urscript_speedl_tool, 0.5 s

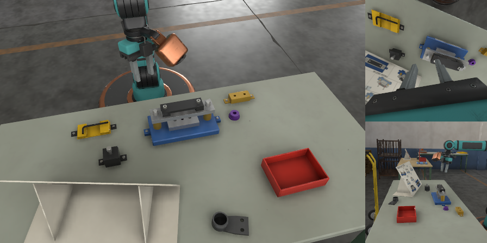R -136 575 731, 4 99 -13, 72 6 69, 43. Base. Camera 810, -2 74 67, 100 3 0

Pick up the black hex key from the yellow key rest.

speedl(in_tool([0.089, -0.096, 0.090, 0.17, -0.18, -0.65]), a=5)
rq_move(154)
set_base([0.000, 0.000, 0.000])
